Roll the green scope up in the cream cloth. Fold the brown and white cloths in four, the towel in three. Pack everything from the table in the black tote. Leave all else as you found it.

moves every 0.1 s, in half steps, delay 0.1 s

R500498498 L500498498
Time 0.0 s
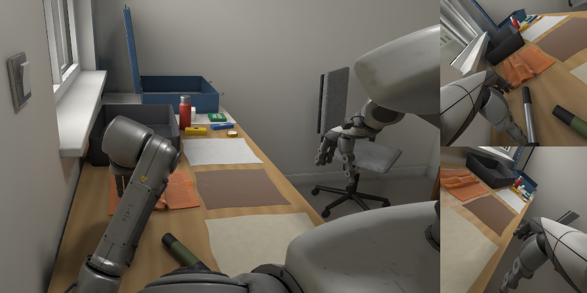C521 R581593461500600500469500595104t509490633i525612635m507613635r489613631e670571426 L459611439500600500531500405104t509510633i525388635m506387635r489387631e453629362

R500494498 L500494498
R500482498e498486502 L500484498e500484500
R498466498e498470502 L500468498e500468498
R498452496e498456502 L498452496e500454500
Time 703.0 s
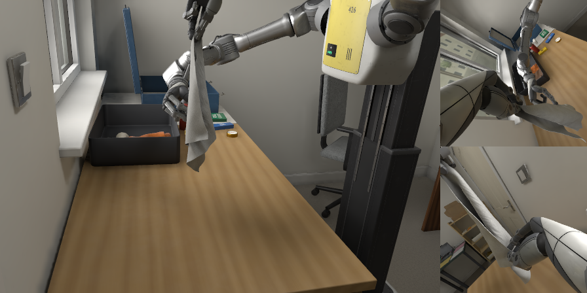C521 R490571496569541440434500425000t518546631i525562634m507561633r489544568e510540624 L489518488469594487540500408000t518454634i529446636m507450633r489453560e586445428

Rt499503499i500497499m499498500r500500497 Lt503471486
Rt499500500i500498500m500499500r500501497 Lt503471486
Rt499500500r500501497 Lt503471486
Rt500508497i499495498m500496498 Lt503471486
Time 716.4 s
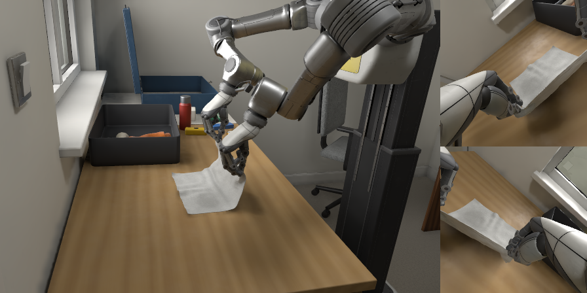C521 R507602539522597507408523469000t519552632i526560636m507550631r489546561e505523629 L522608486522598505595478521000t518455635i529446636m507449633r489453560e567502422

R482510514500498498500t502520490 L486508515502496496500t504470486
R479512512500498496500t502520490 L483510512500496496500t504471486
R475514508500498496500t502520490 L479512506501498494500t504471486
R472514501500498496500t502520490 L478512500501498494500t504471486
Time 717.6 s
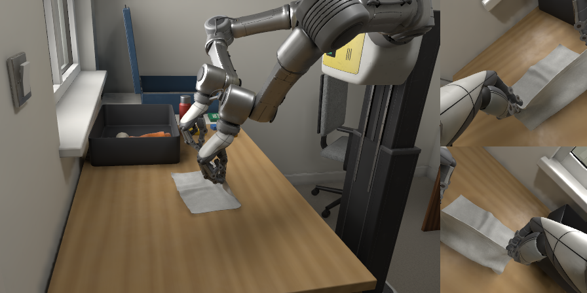C521 R491611538532594511412534468000t519552632i526560636m507550631r489546561e504522626 L509615485534594509591465523000t518455635i529446636m507449634r489453560e557501431

R475518493501500494500t502520490 L480516494503500494500t504471486
R475520493501500494500t502520490 L480514494503500494500t503471486
R477522494501500494500t502520490 L482516496500500496500t503471486
R479522492502500496500t502520490 L482518494500500496500t503471486
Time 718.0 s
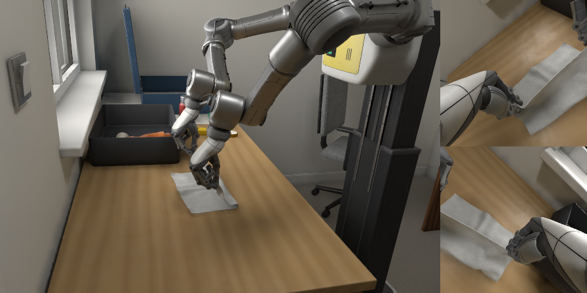C521 R486616537537592513413539468000t519552632i526560636m507550631r489546561e504524621 L504618484538592510589461523000t518455634i529446636m507449634r489453560e554502434

R479522494502500496500t502520490 L482520494501500494500t503471486
R479522494502500496500t502520490 L480518494501500494500t503471486e479506526
R476522496502500496500t502520490 L482518496500500496500t503471486e477506530
R479524494501500494500t502520490 L482518496500500496500t503471486e477512530
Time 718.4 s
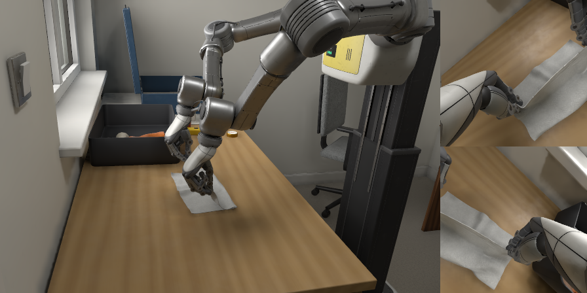C521 R481621535540590514415543469000t519553632i526560636m507550631r489546561e505526616 L500623483541590511588457522000t518455634i529446636m507449634r489453560e551504437

R480524494501500494500t502520490 L484520496501500494500t503471486e481518526
R482526494502500496500t502520490 L484520494501500494500t503471486e483520524
R479522494502500496500t502520490 L482518496501500494500t503471486e483520526
R480522494502500496500t502520490 L484518496500500496500t503471486e483516528
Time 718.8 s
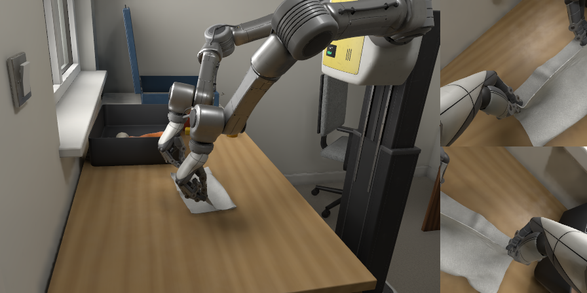C521 R476626533544588516417547470000t519553632i527560636m507550631r489546561e505530610 L496627481545588512586453522000t518455634i529446636m507449634r489453560e548506442

R484522496500500496500t502520490 L488518499502500496500t503471486e488520523
R490518497500500498500t502520490 L490512497t503471486
R494514497500500498500t502519490 L494510499500500498500t503471486
R494506499t502519490 L496504500t503471486
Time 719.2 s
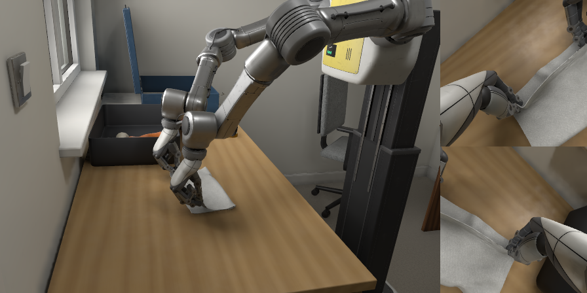C521 R473631532547587516419550470000t519553632i527560636m507550631r489546561e507533604 L494631481548587513584451521000t518455634i529446636m507449634r489453560e546510446

Rt502520490 Lt503471486
Rt502520490 Lt503471486
Rt502519490 Lt503471486
Rt502519490 Lt503471486
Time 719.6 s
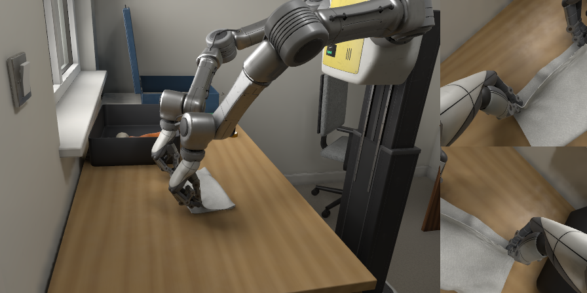C521 R472631532547587516419550470000t519553632i527560636m507550631r489546561e507533603 L493631480548587513584450521000t518455634i529446636m507449634r489453560e545510447

Rt502520490 Lt503471486
Rt502520490 Lt503471486
R498498500t502519490 L498498500t503471486
R494498499502502500500t502519490 L496500500t503471486
R490500497t502519490 L494500499500500498500t503471486
R490500499t502520490 L496500500t503471486
